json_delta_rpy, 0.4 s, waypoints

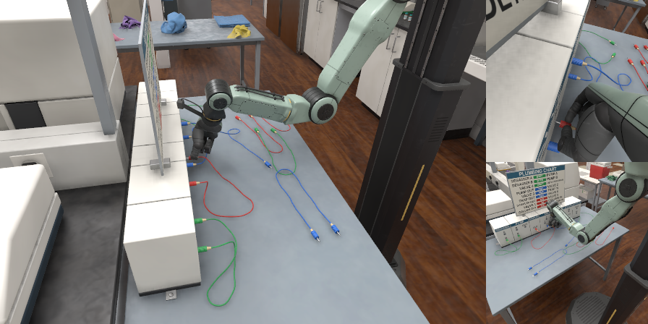R 686 35 40, 36 34 -87, -9 -91 -40, 0, tips 22 41 129, 25 66 131, 8 54 76, -13 52 68. Base. Camera 685 953 680, -15 -80 -58, -98 18 0

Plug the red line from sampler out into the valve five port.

{"arm": {"position": {"x": 7.9, "y": 0.4, "z": 0.6}, "rotation": {"roll": 0.0, "pitch": 0.0, "yaw": 1.8}, "thumb": {"thumb_x": 2.9, "thumb_y": 19.2, "thumb_z": -9.9}, "index": {"index_x": 4.0, "index_y": -18.0, "index_z": -11.4}, "middle": {"middle_x": 0.0, "middle_y": 0.0, "middle_z": -0.5}, "ring": {"ring_x": 0.0, "ring_y": -0.6, "ring_z": -0.1}}}
